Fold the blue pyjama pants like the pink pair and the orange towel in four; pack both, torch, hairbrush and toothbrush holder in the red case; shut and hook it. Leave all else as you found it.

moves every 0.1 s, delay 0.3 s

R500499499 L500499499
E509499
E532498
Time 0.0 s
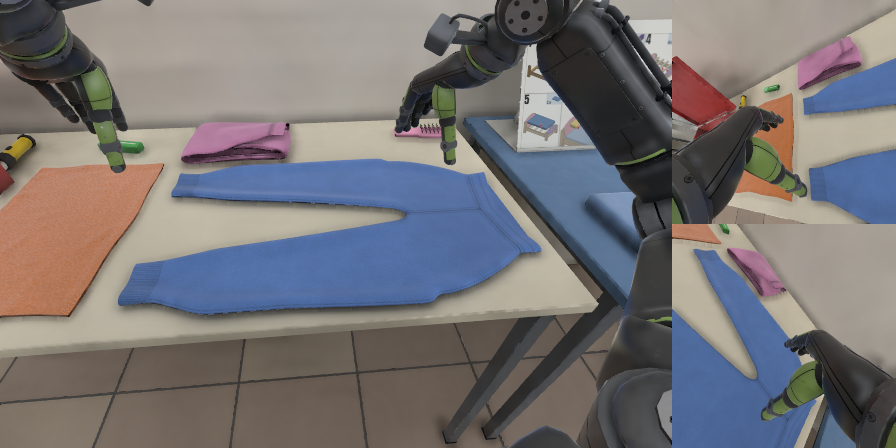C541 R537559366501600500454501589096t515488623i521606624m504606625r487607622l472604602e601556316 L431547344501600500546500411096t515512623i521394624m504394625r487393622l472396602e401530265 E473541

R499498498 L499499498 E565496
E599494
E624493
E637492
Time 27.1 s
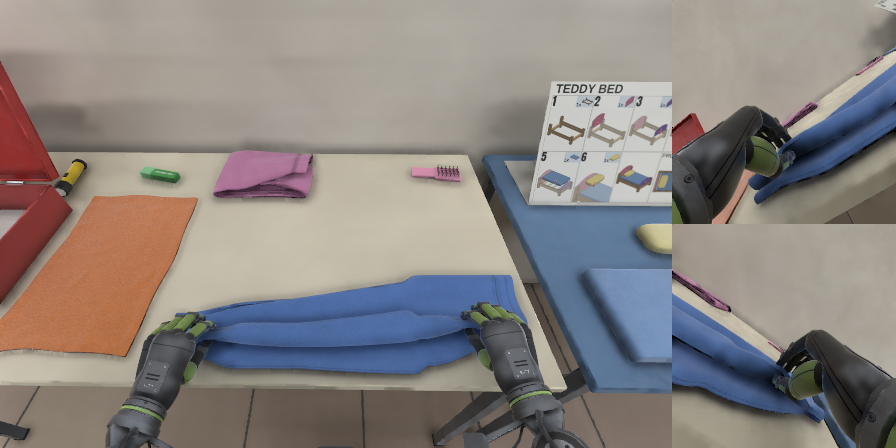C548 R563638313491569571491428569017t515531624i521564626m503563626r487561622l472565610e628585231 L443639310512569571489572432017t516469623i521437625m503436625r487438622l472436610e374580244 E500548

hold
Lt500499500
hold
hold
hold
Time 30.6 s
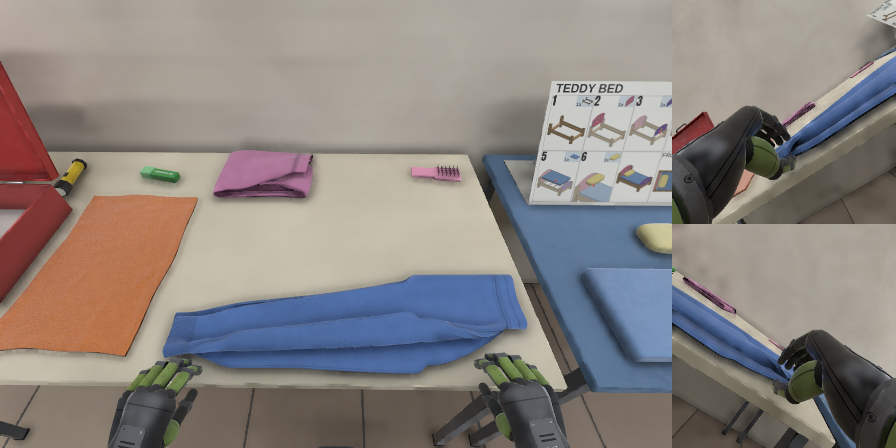C548 R562638291491569572491428569024t515527624i521567625m504566625r487567621l472569609e630579225 L443639289511569571489572432024t515473624i521433625m504434625r487433621l473431609e373579238 E500548

B459500500
B463500500
B475500501
hold
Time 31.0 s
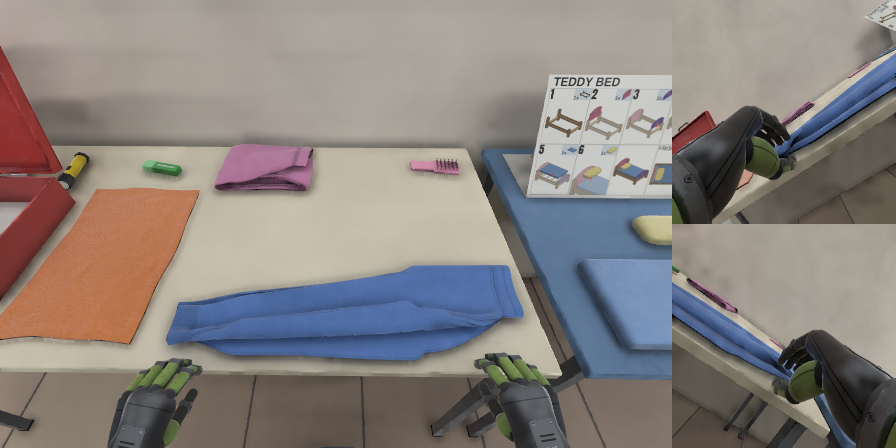C548 R562638290491570571491428569024t515527624i521567625m504566625r487567621l472569609e630579223 L443639288511570571489572431024t515473624i521433625m504434625r487433621l473431609e373579236 E500548

hold
hold
hold
hold
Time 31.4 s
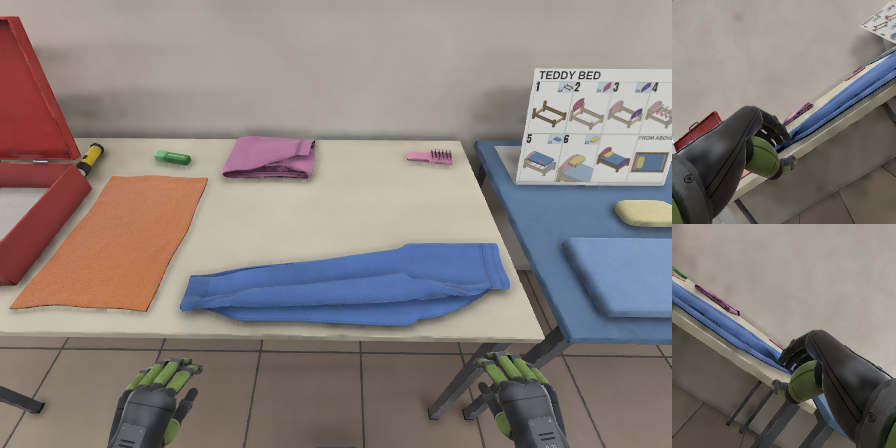C547 R562638293491569572491427568024t515527624i521567625m504566625r487567621l472569609e630580228 L443638291511569572489573432024t515473624i521433625m504434625r487433621l473431609e373579242 E500548

hold
hold
hold
R500500502 L500500502
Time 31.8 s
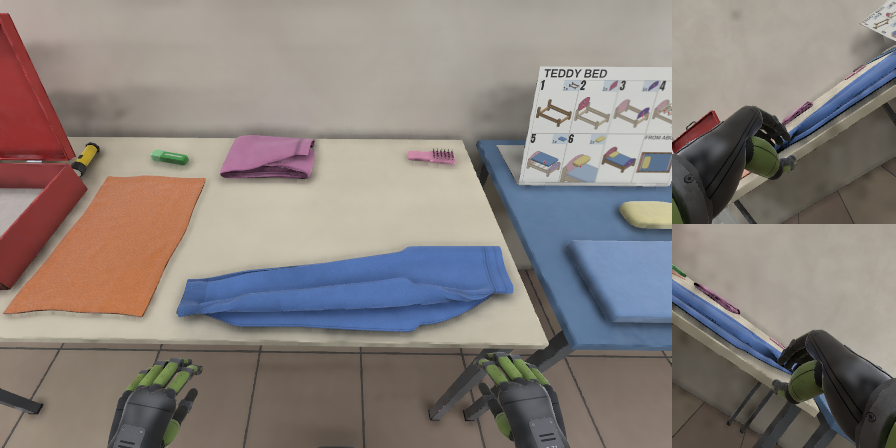C548 R562638290491569571491428569024t515527624i521567625m504566625r487567621l472569609e630579224 L443639289511569571489572431024t515473624i521433625m504434625r487433621l473431609e373579237 E500548

hold
R499499503t500492500i500508500m500509500r500508500l500508500 L501499503t500509500i500492500m500491500r500491500l500492500
R497496510498500500500t500480500i500520500m500521500r501515501l499520500 L503496509498500500500t500520500i500480500m500482501r500484501l500480500
R495492519496500500500t500474500i500526500m500526500r500522501l499524498 L505492519497501501500t500526500i500474500m500476501r500476500l499476498
